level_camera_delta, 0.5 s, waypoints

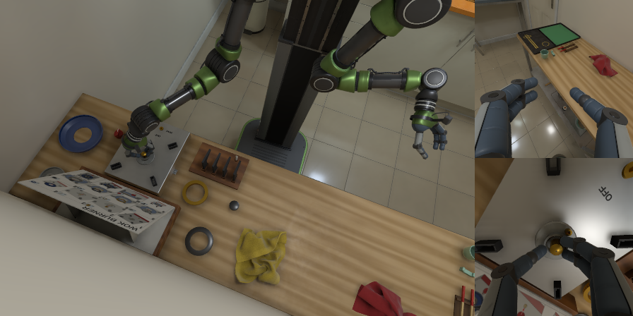R -344 1099 480, 0 100 0, 89 0 45, 21, tips 0 -20 145, 12 18 146, -12 19 146. L 717 880 416, 42 57 -70, -86 0 -52, 50, tips 0 34 145, 12 -33 147, -12 -33 147. Base. Camera 1190, 4 92 39, 100 -4 0

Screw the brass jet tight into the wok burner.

R502500500500500500493t500503500i500495500m500496500 L500500500500500500499t500500500i500500499m500500499 B500500500
